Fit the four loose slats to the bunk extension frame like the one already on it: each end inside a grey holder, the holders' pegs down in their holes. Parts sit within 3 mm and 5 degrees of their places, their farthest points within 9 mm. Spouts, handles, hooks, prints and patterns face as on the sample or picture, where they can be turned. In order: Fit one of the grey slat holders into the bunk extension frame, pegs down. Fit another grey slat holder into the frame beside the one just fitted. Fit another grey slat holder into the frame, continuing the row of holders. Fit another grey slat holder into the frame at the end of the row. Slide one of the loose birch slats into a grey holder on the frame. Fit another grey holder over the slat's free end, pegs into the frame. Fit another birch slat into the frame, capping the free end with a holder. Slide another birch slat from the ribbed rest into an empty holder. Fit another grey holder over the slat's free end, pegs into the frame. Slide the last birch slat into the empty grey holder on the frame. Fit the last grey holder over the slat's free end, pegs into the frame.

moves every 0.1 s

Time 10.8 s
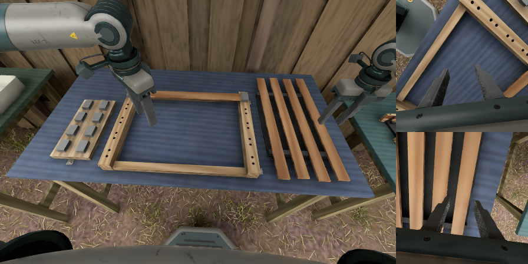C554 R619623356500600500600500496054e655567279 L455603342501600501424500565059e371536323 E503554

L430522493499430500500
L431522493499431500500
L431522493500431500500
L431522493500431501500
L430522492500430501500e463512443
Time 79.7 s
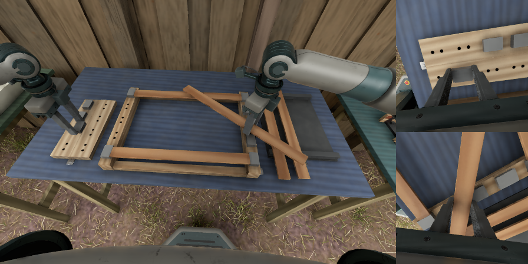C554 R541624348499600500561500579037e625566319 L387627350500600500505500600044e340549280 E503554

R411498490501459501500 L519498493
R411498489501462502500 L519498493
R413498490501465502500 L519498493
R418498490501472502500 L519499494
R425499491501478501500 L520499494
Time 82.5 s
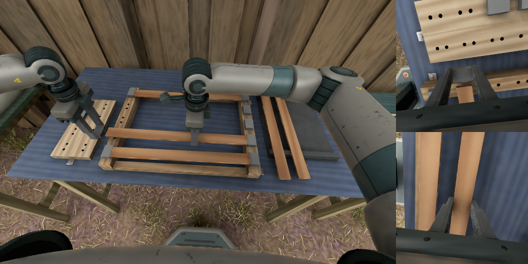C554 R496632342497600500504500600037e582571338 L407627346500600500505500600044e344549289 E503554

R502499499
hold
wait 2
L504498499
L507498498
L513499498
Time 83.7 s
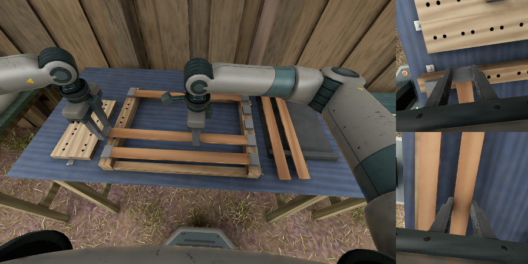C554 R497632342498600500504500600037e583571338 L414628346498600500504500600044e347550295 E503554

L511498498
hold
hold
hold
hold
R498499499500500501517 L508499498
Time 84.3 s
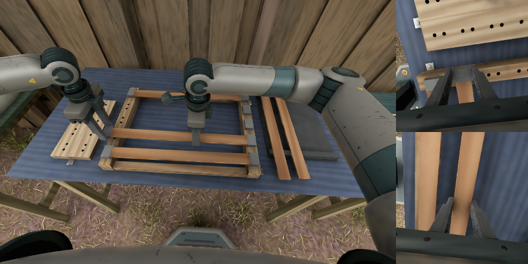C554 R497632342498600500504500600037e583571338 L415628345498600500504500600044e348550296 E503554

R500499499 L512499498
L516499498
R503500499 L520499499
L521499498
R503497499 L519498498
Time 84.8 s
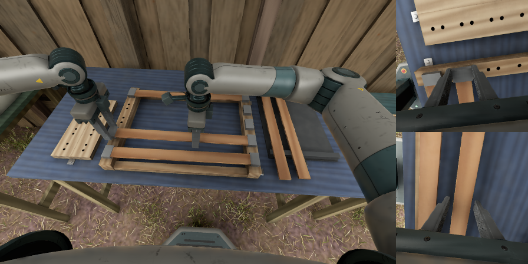C554 R497632342497600500504500600054e584571338 L420628345498600500504500600044e351550300 E503554

R504485499500501500500 L515498498
R507472499500502500500 L510498498
R515470501500507500500 L505498499
R526476502500512500500 L501498500
R543487505500520500500 L499501500
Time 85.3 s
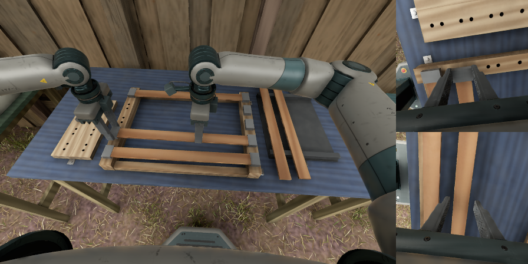C554 R501624343497600500511500599054e587567338 L421628345498600500504500600044e351550301 E503554

R556495508499527500500 L499505500
R569501510499534500500 L499511499
R577503511499538500500 L500516499
R582503511499540499500 L501519499
R584503512499541499500e566497460 L501517500e502505503
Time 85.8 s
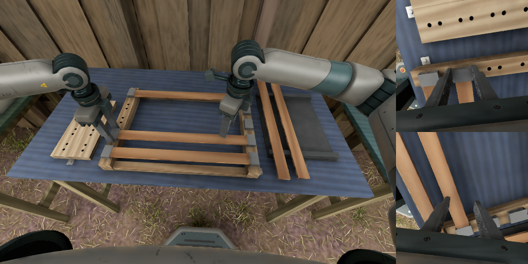C554 R527623347497600501555501584054e611567328 L420631346500600500505500600044e350552300 E503554

R585504512499541499500 L501517499
R584504514499541499500
R584504514499541499500 L500512499
R583504513499541499500 L500507499
R579503512499539498500 L500504499
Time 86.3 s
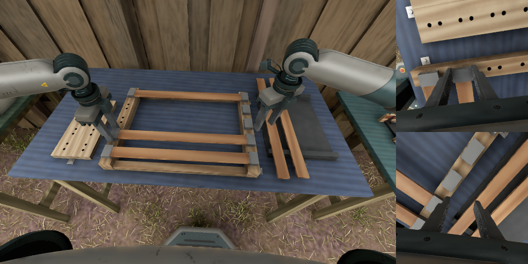C553 R562625354498600501592502539054e635566310 L419631347500600500505500600044e349551300 E503554

R572502510500536498500 L500501499
R559501508500530498500
R546501506500523499500e518494477
R531500503500515499500
R518500502500508499500
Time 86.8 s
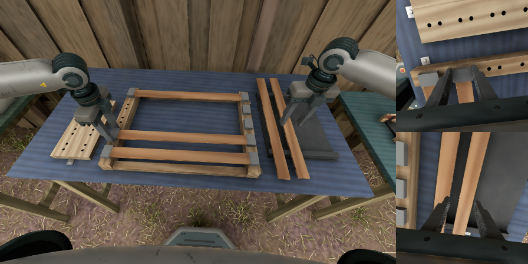C554 R586626357500600500600500499054e646564297 L419631346500600500505500600044e349551300 E503554

hold
R503500500500501500500
hold
hold
hold
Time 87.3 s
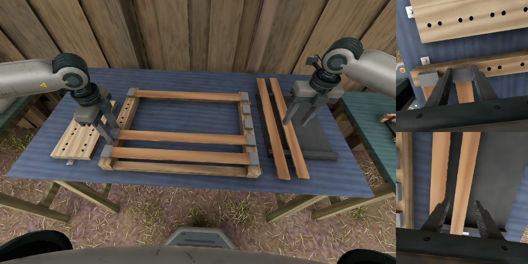C554 R588626357500600500600500496054e647564296 L419631346500600500505500600044e349551300 E503554

R500504499 L500500499500500500514
R500510499 L500499499
R500522500 L500492500
R500530500 L497482501
R500530500 L490476505
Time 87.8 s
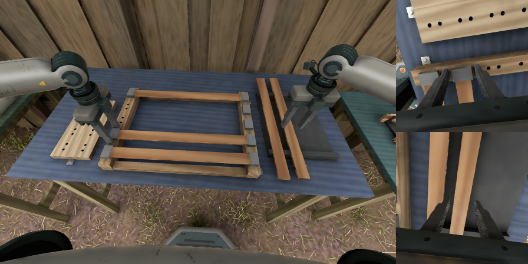C554 R588632357500600500600500496054e647566295 L419629346500600500505500600058e349550299 E503554

R500524499 L480476510
R500514499 L465485519
R499506499500501500460 L451494527
R499501500500501500460 L438501535
R500499500500500500460 L429504540e492500487
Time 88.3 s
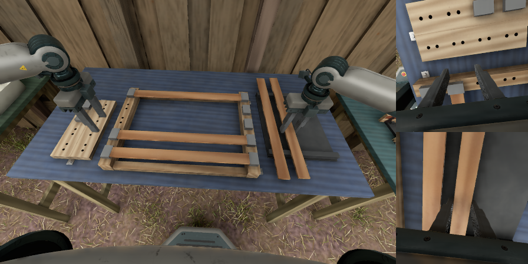C554 R588639357500600500600500495037e646569295 L405624355500600500505500600058e346549293 E503554

R500499499500500500490 L427505541e495498492
R500499499500500500490 L431504539
R500499499500500500490 L442503532
L455502525
L471501516
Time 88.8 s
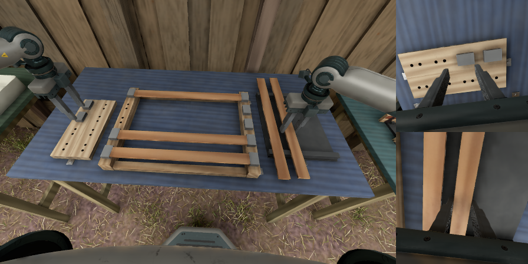C554 R588639357500600500600500495037e646569295 L378626369501600499504501600058e345549291 E503554

L484501509
hold
hold
hold
hold
R501493499 L501503499
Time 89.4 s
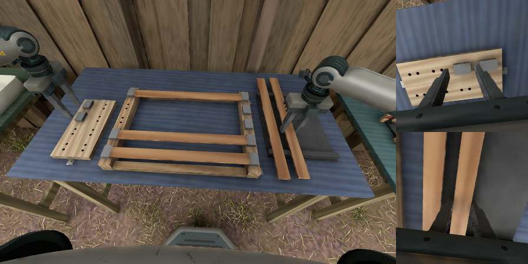C554 R588639357500600500600500495037e646569295 L374626372500600500505500600058e345549292 E503554

R500485499 L501509499
R497470500501499500500 L501520499
R493460500501498500500 L500528499
R483462500500493500500e493484515 L500527498
R471473500500488500500 L500519499500500500460
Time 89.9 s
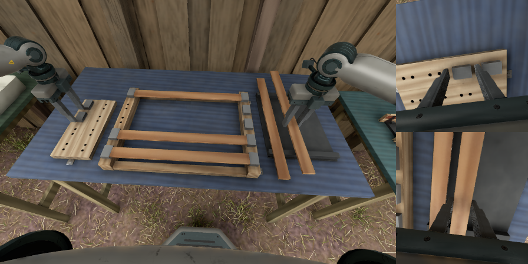C554 R586628357500600500600500498037e646565297 L374634372500600500505500600058e345552293 E503554

R456485501500480500500 L500509499501500500460
R444494502500473500500 L500503499501500500460
R433497503500466501500 L500502499500500500490
R427499503501462501500 L500502499500500500490
R424499503501460501500 L500502499500500500490
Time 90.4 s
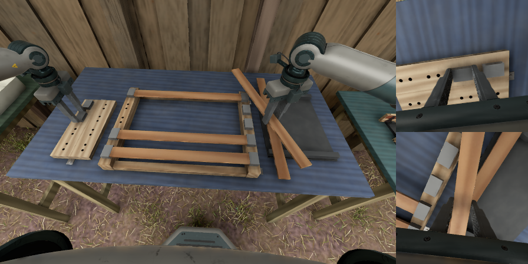C554 R563624358499600499593501536037e633565312 L374636372500600500505500600044e346552293 E503554

R424499503501459501500e447503544
R424498503501458501500e445500542
R424498503501458501500e443499539
R423499503502459502500e440500536
R423499503502460502500e438499533
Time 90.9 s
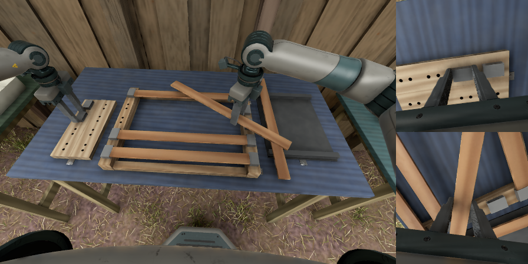C554 R531624360499600499556501583037e610566329 L374636372500600500505500600044e346552293 E503554

R424499504502462501500
R425498504502465501500 L500500499
R429499503501471501500 L500489499
R436499502501478501500 L501477499
R448503501501486501500 L507471497
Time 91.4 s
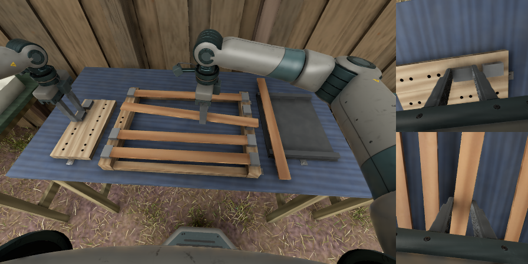C554 R501624361499600499512501599037e584565339 L375634371500600500505500600044e346551292 E503554

R461508500 L515472495
R476516500501497502500 L533482491e504492508
R487519500 L549491488
R495517500 L561497485
R499510499 L562498484
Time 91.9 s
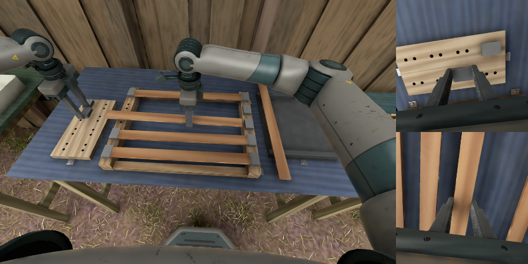C554 R490631361498600500505500600037e574568340 L388627369499600501504500600044e347549294 E503554

R500504499500500500500 L551498486
L535498490
L519499494
L509499497
hold
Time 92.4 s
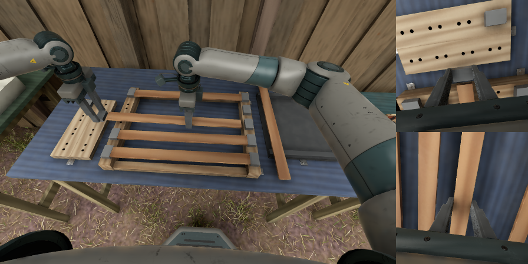C554 R490632361498600500505500600037e573569340 L402627365500600500505500600044e350549299 E503554

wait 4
R501498499
R502498499
hold
hold
hold
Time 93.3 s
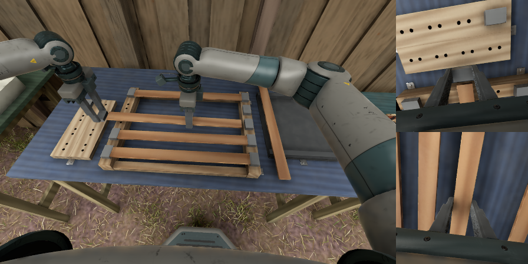C554 R490632361498600500505500600037e574569340 L402627365500600500505500600044e350549299 E503554

R502499499
R504499499
R509499498 L504498499
R513498498 L508498499
R517498498 L514497499
R517498498 L516497499
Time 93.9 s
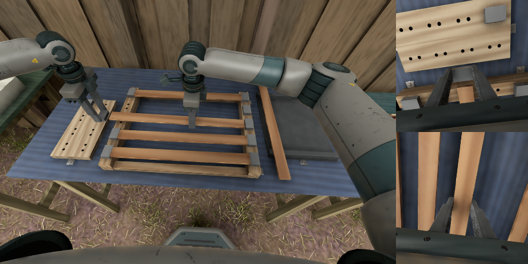C554 R494632361498600500505500600037e577569339 L404627365500600500504500600044e350549300 E503554

R513499498 L514497499
hold
L504498499
R502499499
hold
hold
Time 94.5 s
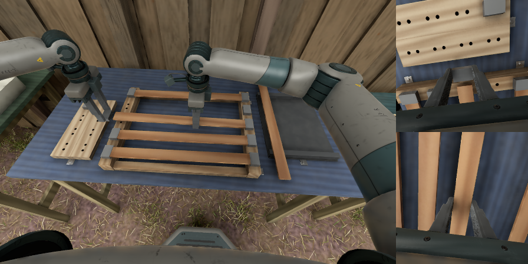C554 R497632361498600500505500600037e580569339 L407627365500600500505500600044e351549301 E503554

hold
L504499499
L508499499
L513499499
L517499499
L520499498e509497513
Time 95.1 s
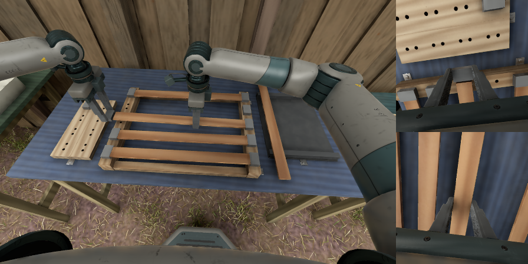C554 R497632361498600500505500600037e580569339 L411627365500600500505500600044e353550303 E503554

L521499498
L517498498
L516498498
hold
hold
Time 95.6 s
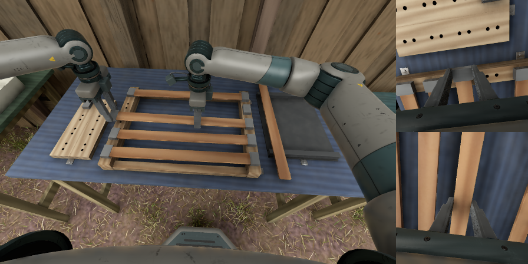C554 R498631361498600500505500600037e581569339 L415626365498600500504500600044e355548307 E503554

L507498498
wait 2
R497499499500499501517 L510498498
R499499499 L513498498
L517499498
L520499499
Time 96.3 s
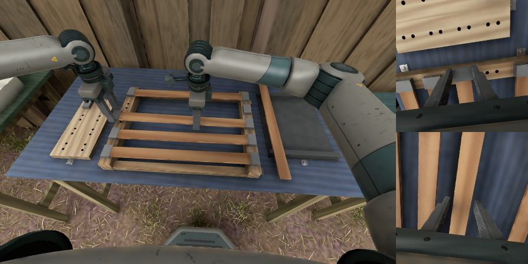C554 R497631361498600499504501600054e581569339 L417626365498600500504500600044e356548308 E503554

R503499499 L524499498
R503496499 L524499498
R505485499500501500500e502490501 L519498498
R506473499500503500500e503482502 L513498498
R512470498500507500500 L508498498
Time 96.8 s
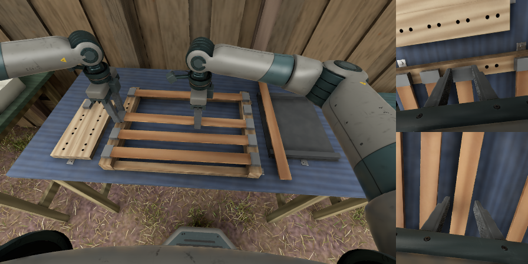C554 R499628361498600500505501600054e583567339 L422627365497600500504500600044e359548311 E503554

R521476497500512500500 L505498498
R535487496500520500500 L501498498
R547495496500527500500 L499500498
R557500495499534500500 L499506498
R563502494499538500500 L500512498
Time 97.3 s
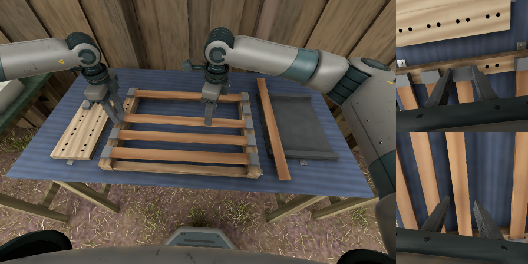C554 R512623360498600500534500594054e595565336 L421628364499600500505500600044e357549309 E503554

R566503494499540500500 L500517499
R568504494499541499500 L501522499
R569504495499541499500 L501516499
R569504495499541499500e554499466 L501517499
R568504495499541499500 L501515499
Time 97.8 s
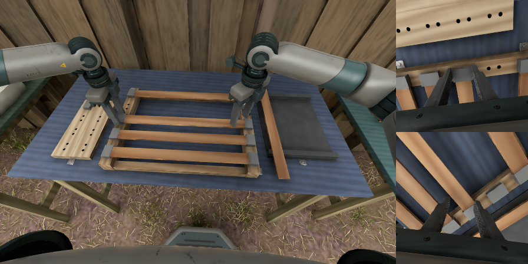C553 R539625359498600501580501559054e617567325 L420631366499600500505500600044e357551311 E503554

R567504495499541499500 L501513499
R563503495499539499500 L500507499
R559503496499536499500 L500502499
R549502496499530499500 L500501499
R537501496499523499500
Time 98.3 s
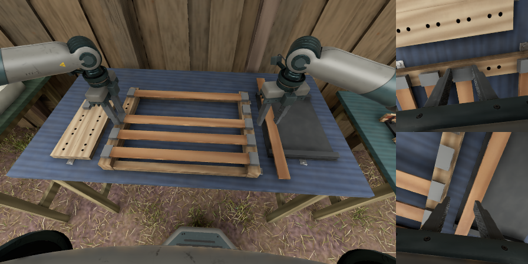C554 R565626357499600500600501509054e635566309 L420630365499600500505500600044e357550310 E503554

R524500497500514500500 L501500499
R514499498500508500500
hold
hold
hold
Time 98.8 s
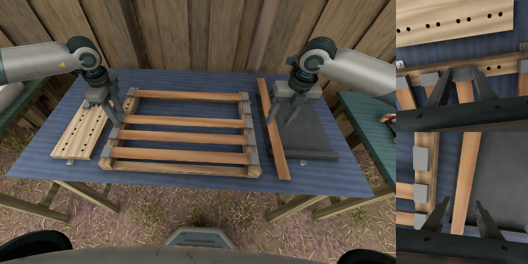C554 R572626356500600500600500496054e639566305 L420630365499600500505500600044e357550309 E503554

hold
hold
R500500499
hold
R499500499
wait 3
R501504499 L501500499500500499514
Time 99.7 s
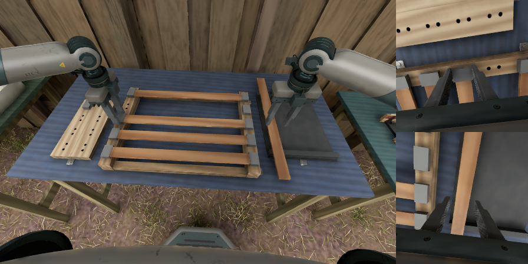C554 R571626356500600500600500496054e639566305 L420630365499600500505500600044e357550309 E503554

R501511499 L500499499
R501522499 L499491499
R501531499 L496482501
R501530499 L490477505
R501524500 L480477510
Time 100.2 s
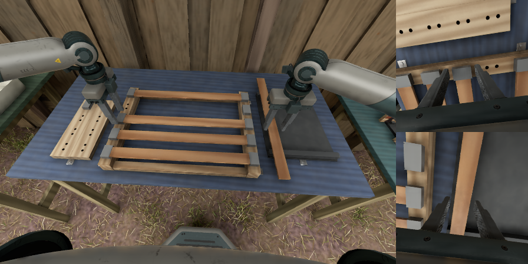C554 R571635356500600500600500496054e639570304 L419626365500600500505500600058e356549308 E503554

R500514500 L465485519
R500507499500501499460 L450495526
R500502499500501500460 L436503534e494500493
R500499499500500500463 L428506538
R500499499500500500500 L427506539
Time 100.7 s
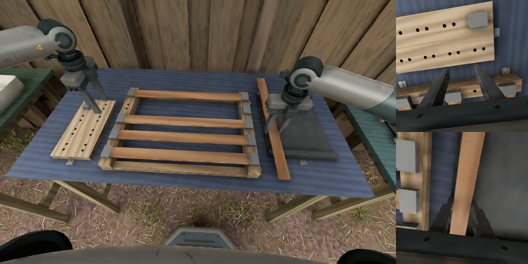C554 R572639356500600500600500495037e639572304 L399624376501600500505500600058e353548305 E503554

L431506536
L443505530
L456503523
L472501514
L485500508
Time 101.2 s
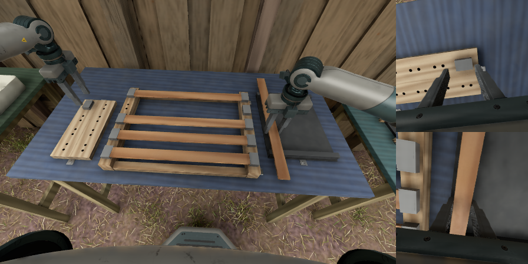C554 R572639356500600500600500495037e639572304 L376626388501600500504500600058e354550306 E503554

hold
hold
hold
hold
R500493499 L501504499
R500485499 L501510499500500501500
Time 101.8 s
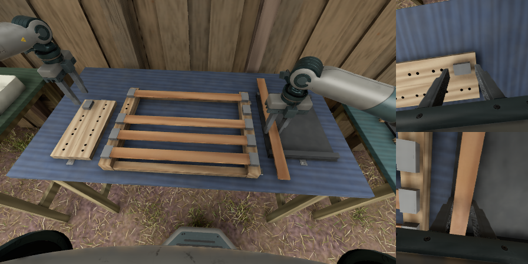C554 R572639356500600500600500495037e639572304 L375627389500600500505500600058e354550306 E503554

R498470500500499500500 L501521499
R494460501500498500500e497481510 L501528499
R486462504501493500500e491482516 L500526499e505509504
R476473506501488500500e484488521 L500518499
R464486510500480500500e474496528 L500508499
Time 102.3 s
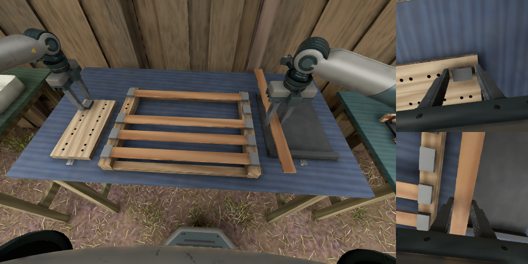C554 R568626357500600500600500502037e637566308 L375636389499600500505500600058e355553307 E503554

R454493514500473501500e465500534 L501502499500500500460
R446497516501466501500e457501538 L501500499500500500460
R441498517502462501500e453502538 L500500499500500500460
R438499518502460501500e451499537 L500500499501500500490
R437499518502459501500e447499536 L500500499501500500490
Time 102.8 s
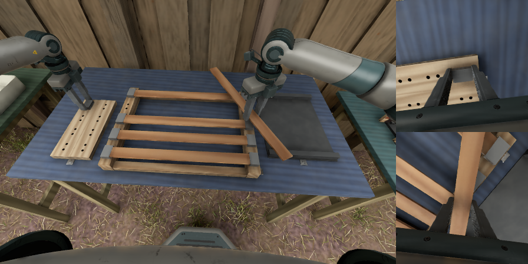C554 R546624364499600500588501547037e620566322 L375637389499600500505500600044e355553307 E503554

R437499518502459501500 L500500499500500500490
R437498518502459501500
R438498519502459501500
R438499519502459501500
R438499518502461501500
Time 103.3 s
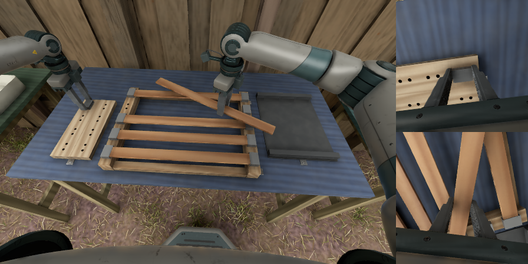C554 R520624372499600500546501589037e597565335 L375637389500600500505500600044e356553307 E503554

R438499518502465501500 L501497499
R442498517502472501500 L501485499
R447499515501478501500 L502472499
R458503511501486501500 L509468497
R468509508501492501500e464502505 L518474495
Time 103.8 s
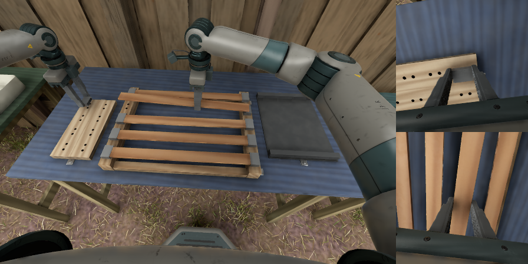C554 R497625378498600500508501600037e574563341 L376631389500600500505500600044e355551306 E503554

R481516505e478505502 L536484492
R489519503 L552492489
R496516501 L562497487
R499510499 L562498487
L548499489
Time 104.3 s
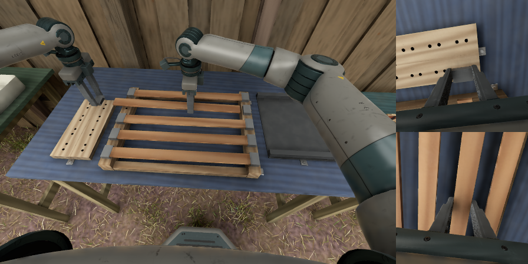C554 R491632380498600500505500600037e568566341 L395627385499600500505500600044e357549309 E503554

L531499492
L516499495
hold
hold
hold
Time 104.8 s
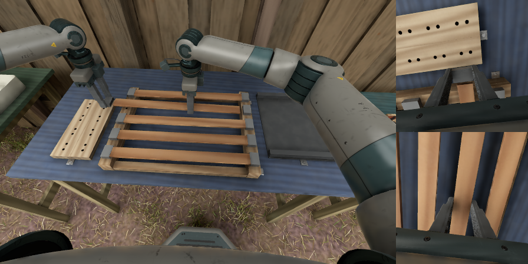C554 R491632380498600500505500600037e568566341 L403627384500600500505500600044e359550311 E503554

hold
hold
hold
R502498499
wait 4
R502498499
R504498499 L502499499
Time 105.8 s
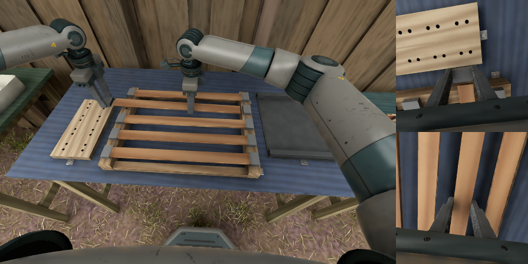C554 R491632380498600500505500600037e569566341 L403627384500600500505500600044e359550311 E503554

R509498499 L505499499
R513498499 L509499500
R516498498 L514498500
R517498498 L516498501
R513499498 L513499500e508498509
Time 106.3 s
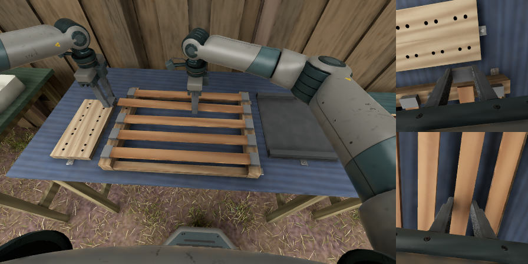C554 R496632380498600501505500600037e573566340 L406627384499600500505500600044e361550313 E503554

R508499499 L508499500
hold
hold
hold
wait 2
L504498499
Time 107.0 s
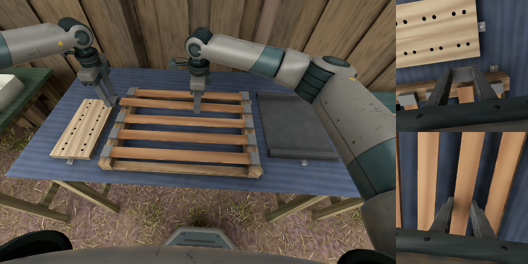C554 R498631380498600500505500600037e575566340 L408627384500600500505500600044e362548314 E503554

L508498499
L513498499
L517499498
L520499498
L521499498
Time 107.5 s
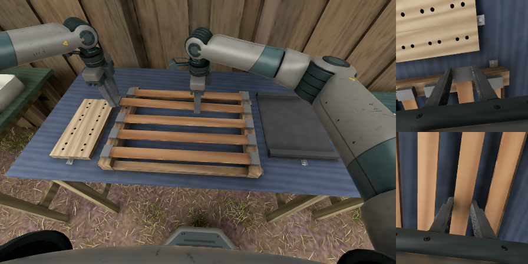C554 R498631380498600500505500600037e575566340 L413627384499600500504500600044e363548316 E503554

L518499498500500499500
R498498499500499501500 L516498498
hold
hold
L508498498
hold
